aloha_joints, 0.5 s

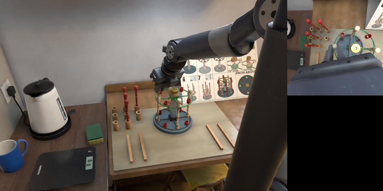R joints -36 23 91 1 36 -1, 479 311 190, 40 31 -86, 60 -80 0, 14. Torso joints 472. Base. Camera -265 261 623, 84 13 -53, 14 -99 -2
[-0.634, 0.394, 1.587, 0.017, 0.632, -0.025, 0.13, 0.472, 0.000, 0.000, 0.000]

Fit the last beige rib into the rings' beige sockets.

[-0.633, 0.426, 1.620, 0.019, 0.566, -0.028, 0.00, 0.472, 0.000, 0.000, 0.000]
